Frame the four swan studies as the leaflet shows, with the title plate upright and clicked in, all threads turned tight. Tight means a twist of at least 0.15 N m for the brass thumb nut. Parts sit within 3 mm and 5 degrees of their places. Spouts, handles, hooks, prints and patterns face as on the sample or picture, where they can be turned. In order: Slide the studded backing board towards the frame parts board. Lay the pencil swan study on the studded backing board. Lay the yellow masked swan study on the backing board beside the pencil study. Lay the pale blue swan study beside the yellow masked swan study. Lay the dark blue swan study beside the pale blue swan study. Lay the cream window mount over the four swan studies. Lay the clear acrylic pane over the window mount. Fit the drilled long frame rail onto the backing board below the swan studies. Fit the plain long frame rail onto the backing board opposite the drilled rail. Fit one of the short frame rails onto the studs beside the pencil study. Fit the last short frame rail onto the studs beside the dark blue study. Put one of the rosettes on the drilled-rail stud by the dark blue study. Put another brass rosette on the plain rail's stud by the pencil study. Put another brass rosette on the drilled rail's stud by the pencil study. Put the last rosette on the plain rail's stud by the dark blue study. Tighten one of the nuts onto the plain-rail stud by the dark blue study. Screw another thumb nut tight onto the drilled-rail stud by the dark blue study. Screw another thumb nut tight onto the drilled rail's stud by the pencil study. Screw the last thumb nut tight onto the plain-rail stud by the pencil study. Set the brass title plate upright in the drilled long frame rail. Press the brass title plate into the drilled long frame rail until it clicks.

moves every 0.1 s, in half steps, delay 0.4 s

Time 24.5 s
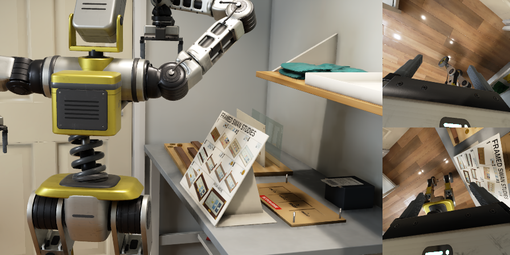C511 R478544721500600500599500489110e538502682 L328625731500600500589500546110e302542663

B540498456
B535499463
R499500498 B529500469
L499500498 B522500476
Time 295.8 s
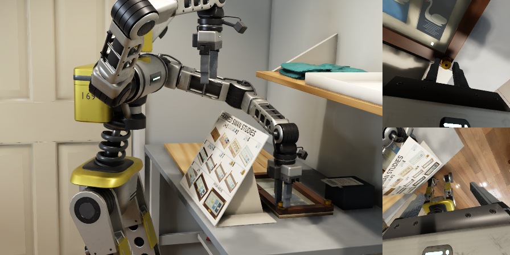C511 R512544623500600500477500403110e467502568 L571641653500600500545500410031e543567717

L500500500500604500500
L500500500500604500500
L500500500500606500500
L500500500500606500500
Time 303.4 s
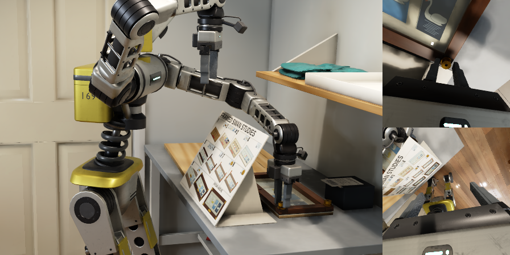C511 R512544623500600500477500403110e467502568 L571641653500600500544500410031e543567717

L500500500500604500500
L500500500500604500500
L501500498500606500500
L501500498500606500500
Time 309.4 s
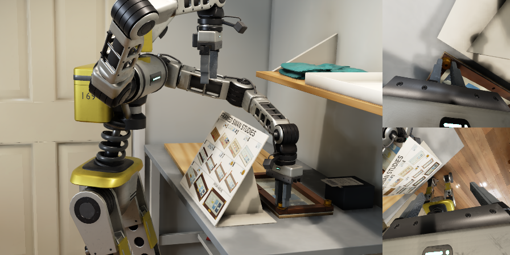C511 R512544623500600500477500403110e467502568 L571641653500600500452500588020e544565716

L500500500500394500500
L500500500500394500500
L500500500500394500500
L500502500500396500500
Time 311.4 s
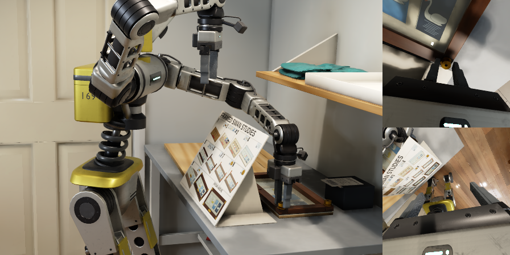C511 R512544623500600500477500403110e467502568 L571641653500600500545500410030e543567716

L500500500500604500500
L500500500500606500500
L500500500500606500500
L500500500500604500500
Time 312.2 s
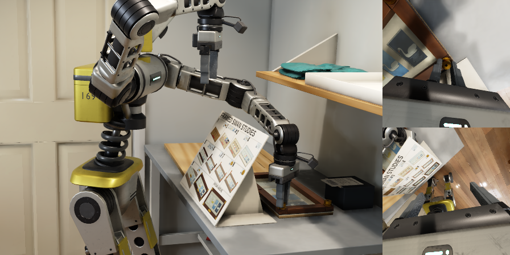C511 R512544623500600500477500403110e467502568 L571641653500600500433500426021e543566716

L500500500500606500500
L500500500500604500500
L500500500500604500500
L500500500500606500500
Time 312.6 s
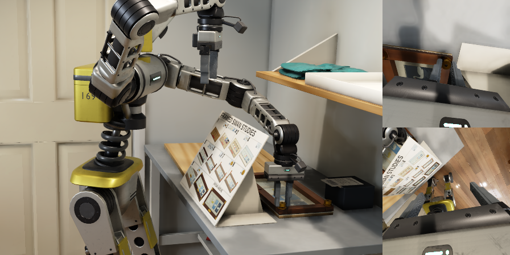C511 R512544623500600500477500403110e467502568 L571641653500600500400500495021e543565716

L500500500500598500500
L500500500500562500500
L500500500500516500510
L500500500500460500500
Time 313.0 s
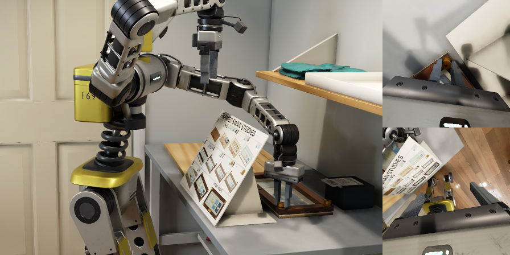C511 R512544623500600500477500403110e467502568 L571641653500600500426500567021e543565716

L500500500500416500500
L500500500500398500500
L500500500500396500500
L500500500500396500500
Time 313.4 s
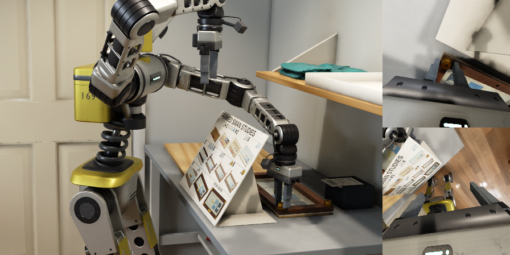C511 R512544623500600500477500403110e467502568 L571641653500600500451500587031e544565716

L500500500500394500500
L500500500500394500500
L500500500500394500500
L500500500500396500500
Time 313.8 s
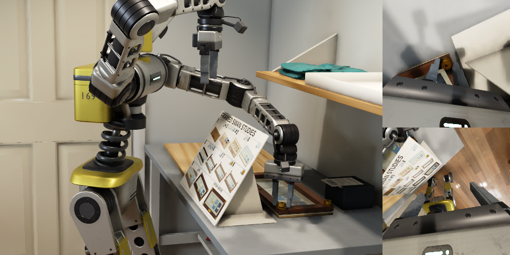C511 R512544623500600500477500403110e467502568 L571641653500600500405500530031e543565716

L500500500500396500500
L500500500500394500500
L500500500500394500500
L500500500500396500500
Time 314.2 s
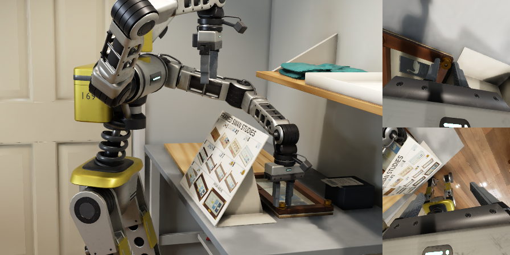C511 R512544623500600500477500403110e467502568 L571641653500600500411500454031e543566716

L500500500500396500500e500494503
L500500500500394500500
L500500500500402500500
L500500500500438500500
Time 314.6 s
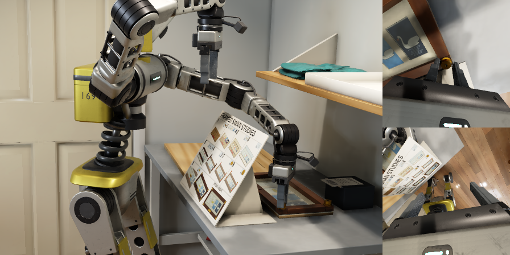C511 R512544623500600500477500403110e467502568 L571641653500600500470500405031e543567716

hold
hold
hold
L500500500500544500480
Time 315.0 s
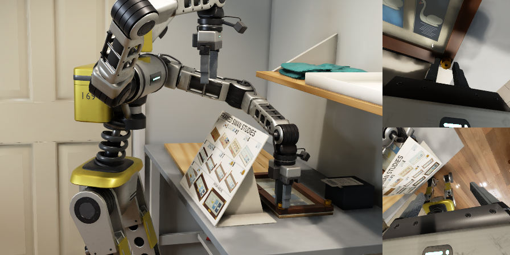C511 R512544623500600500477500403110e467502568 L571641653500600500541500409031e543567717

L500500500500588500500
L500500500500604500500
L500500500500604500500
L500500500500604500500
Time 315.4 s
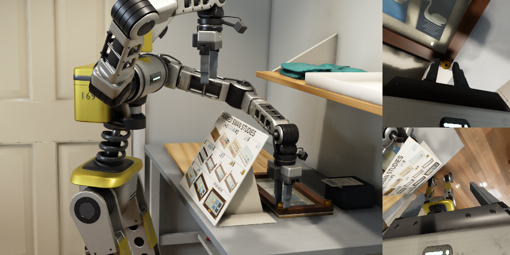C511 R512544623500600500477500403110e467502568 L571641653500600500541500409031e543567717

L500500500500606500500
L500500500500606500500
L500500500500606500500
L500500500498604499500
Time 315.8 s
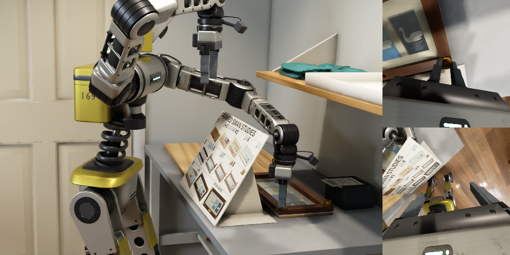C511 R512544623500600500477500403110e467502568 L571641653500600500466500406022e543566716

L500500500498604499500
L500500500500606500500
L500500500500606500500
L500500500500606500500
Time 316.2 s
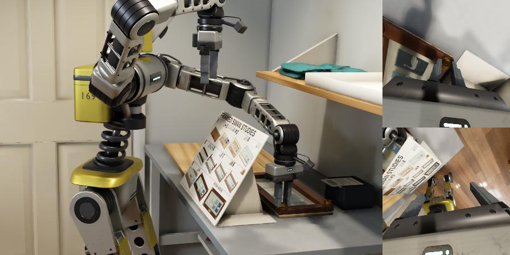C511 R512544623500600500477500403110e467502568 L571641653500600500409500458022e543566716

L500500500500606500500
L500500500500604500500
L500500500500598500500
L500500500498562499500
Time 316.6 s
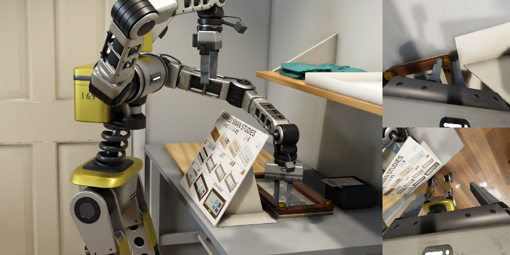C511 R512544623500600500477500403110e467502568 L571641653500600500406500534022e543565716

L500500500498516499510
L500500500500460500509
L500500500500416500500
L498500499500398500500
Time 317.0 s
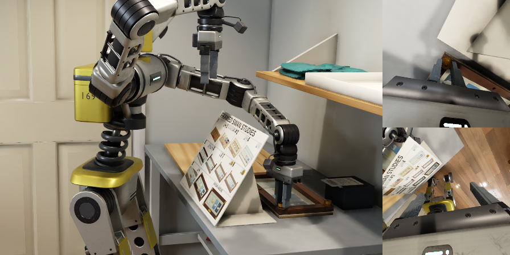C511 R512544623500600500477500403110e467502568 L571641653499600500452500588022e544565716

L500500500500396500500
L500500500500394500500
L500500500500394500500
L500500500500396500500
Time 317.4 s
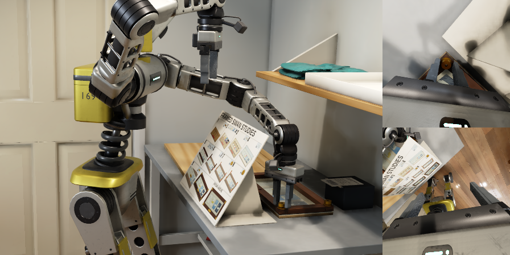C511 R512544623500600500477500403110e467502568 L571641653500600500423500564031e543565716

L500500500500396500500
L500500500500394500500
L500500500500394500500
L500500500500394500500
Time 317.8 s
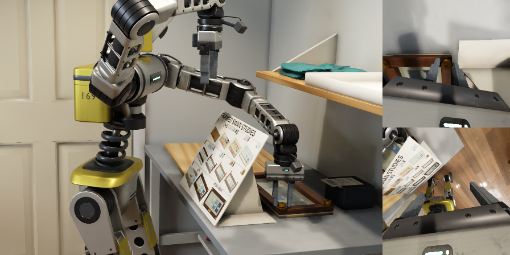C511 R512544623500600500477500403110e467502568 L571641653500600500400500491031e543566716

L500500500500396500500
L500500500500396500500
L500500500500394500500e501496498
L500500500500394500500
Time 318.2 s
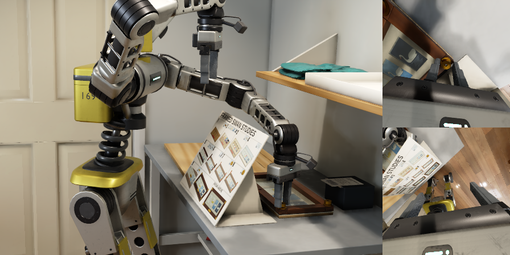C511 R512544623500600500477500403110e467502568 L571641653500600500436500423031e543566716

L500500500500402500500
L500500500500438500500
L500500500
hold
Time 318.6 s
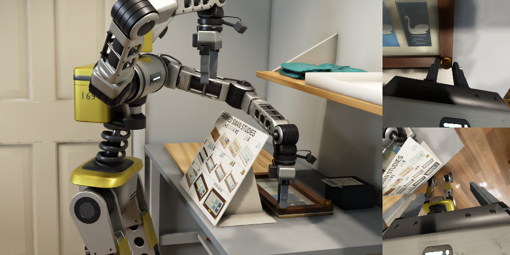C511 R512544623500600500477500403110e467502568 L571641653500600500509500400031e543567716

hold
L500500500500544500481
L500500500500588500500
L500500500500604500500
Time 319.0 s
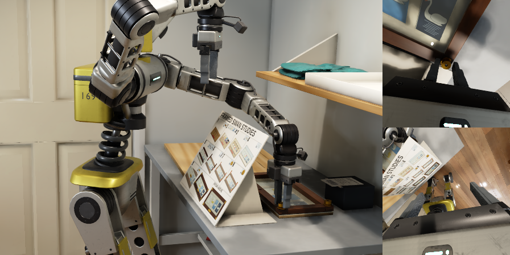C511 R512544623500600500477500403110e467502568 L571641653500600500545500411031e543567717

L500500500500604500500
L500500500500606500500
L500500500500606500500
L500500500500604500500
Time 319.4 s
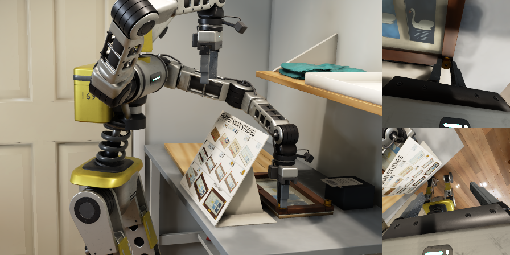C511 R512544623500600500477500403110e467502568 L571641653500600500505500400022e543567717

L500500500500604500500
L500500500500606500500
L500500500500606500500
L500500500500606500500
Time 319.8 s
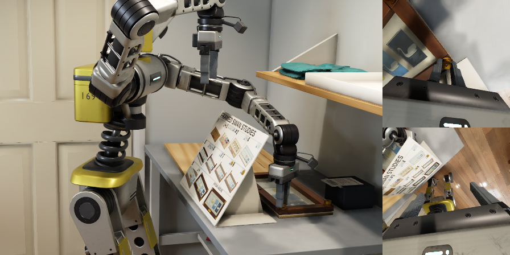C511 R512544623500600500477500403110e467502568 L571641653500600500433500426021e543566716

L500500500500606500500
L500500500500604500500
L498500499500604500500
L498500499498606499500
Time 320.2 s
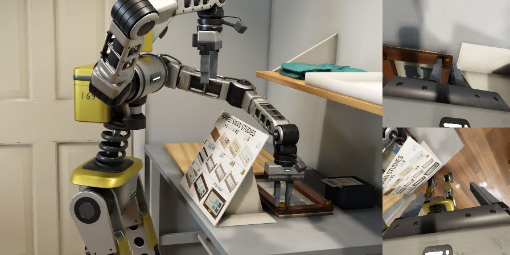C511 R512544623500600500477500403110e467502568 L571641653500600500400500495021e543566716

L498500499498598499500
L498500499500562500500
L498500499500516500510
L498500499500458500500
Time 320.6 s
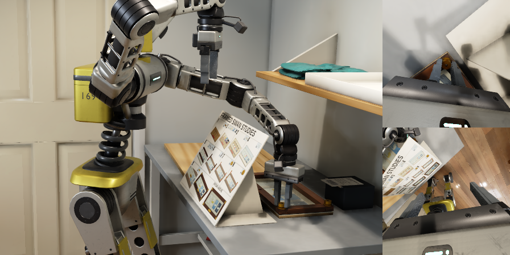C511 R512544623500600500477500403110e467502568 L571641653500600500426500567021e543565716

L500500500500414500500
L502500501500394500500
L502500501500392500500
L502500501500392500500
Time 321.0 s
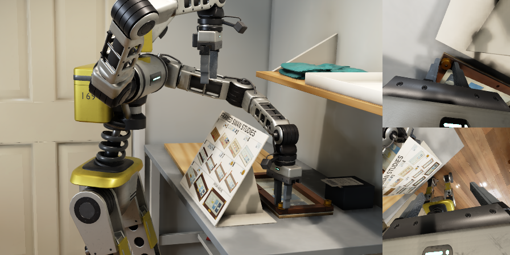C511 R512544623500600500477500403110e467502568 L571641653500600500450500587031e544565716

L500500500500390500500
L500500500500390500500
L500500500500392500500
L500500500500392500500
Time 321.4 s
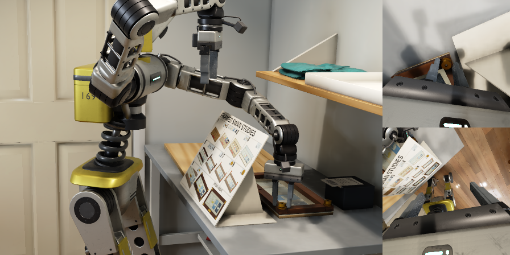C511 R512544623500600500477500403110e467502568 L571641653500600500404500528031e543565716

L500500500500390500500
L500500500500390500500e500496500
L500500500500390500500
L500500500500392500500
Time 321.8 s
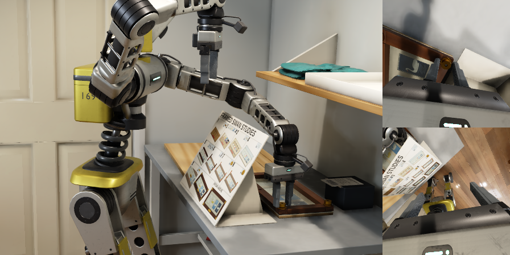C511 R512544623500600500477500403110e467502568 L571641653500600500414500449031e543566716

L500500500500392500500
L500500500500390500500
L500500500500390500500
L500500500500392500500
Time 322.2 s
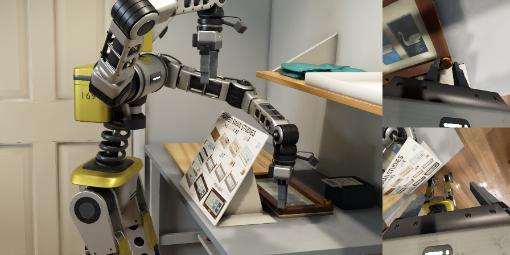C511 R512544623500600500477500403110e467502568 L571641653500600500479500402031e543566716

L500500500500398500500
L500500500500436500500
L500500500500478500500
hold
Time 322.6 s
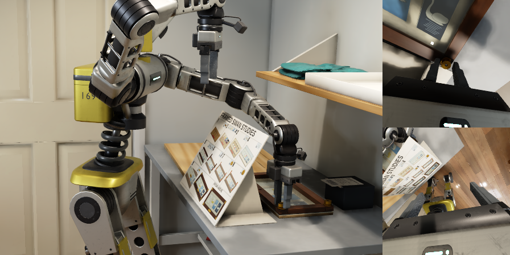C511 R512544623500600500477500403110e467502567 L571641653500600500556500417031e543567716

L499502502500500500500
hold
L500500500
L500500500500508500480
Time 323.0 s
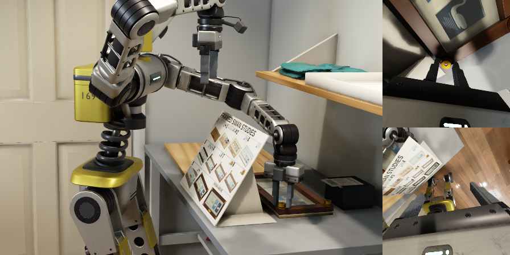C511 R512544623500600500477500403110e467502567 L571641653500600500583500445031e543568716

L500500500500542500500
L500500500500580500500
L500500500500598500500
L500500500500600500500
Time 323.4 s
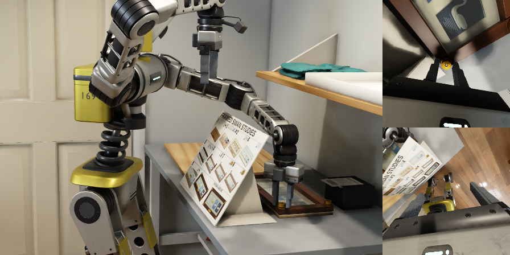C511 R512544623500600500477500403110e467502567 L571642653500600500583500444031e543568717

L500500500500600500500
L500500500500602500500
L500500500500602500500
L500500500500602500500
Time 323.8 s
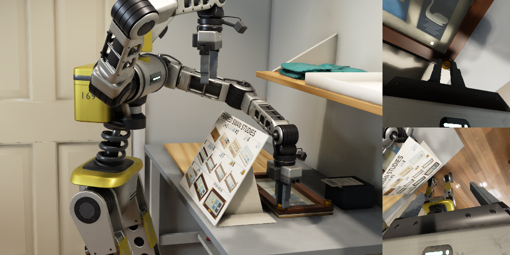C511 R512544623500600500477500403110e467502567 L571642653500600500539500408020e543567717

L500500500500602500500
L500500500500600500500
L500500500500600500500
L500500500500602500500
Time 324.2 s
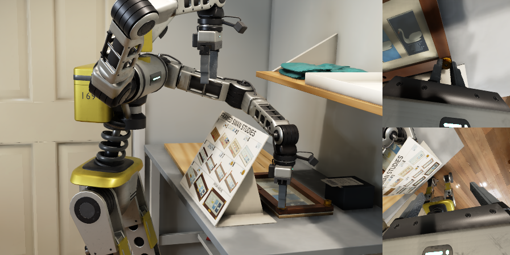C511 R512544623500600500477500403110e467502567 L571642653500600500465500406020e543567716

L500500500500602500500
L500500500500594500500
L500500500500560500500
hold
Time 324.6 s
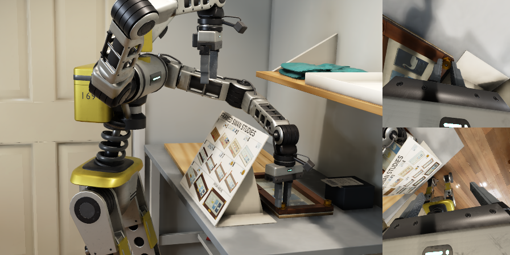C511 R512544623500600500477500403110e467502567 L571642653500600500410500456020e543566716

hold
L500500500500502500500
hold
L500500500500510500500
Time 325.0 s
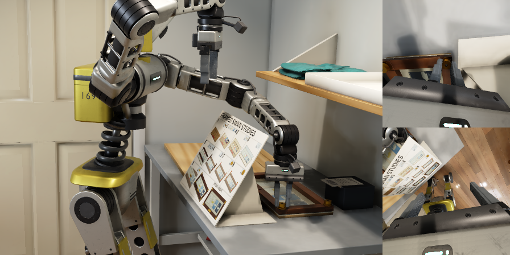C511 R512544623500600500477500403110e467502567 L571642653500600500400500508020e543566716

L500500500500548500500
L500500500500582500500
L500500500500562500500
L500500500500526500500
hold
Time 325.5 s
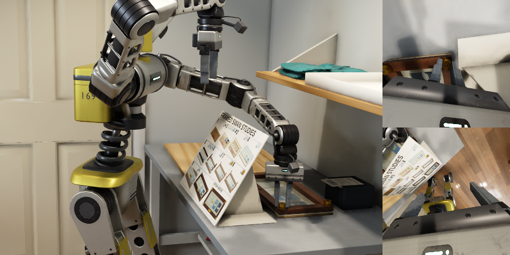C511 R512544623500600500477500403110e467502567 L571642653500600500401500515020e543566716

hold
L500500500500548500500
L500500500498588499500
L498500499500566500500
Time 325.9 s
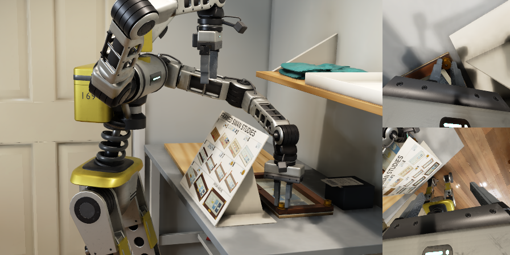C511 R512544623500600500477500403110e467502567 L571642653500600500412500548021e543565716

L500500500500524500500
hold
hold
L500498500500500500511
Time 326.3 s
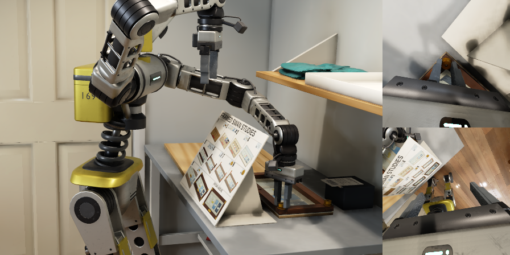C511 R512544623500600500477500403110e467502567 L571642653500600500436500577022e543565716

hold
hold
hold
L502492501499498502500
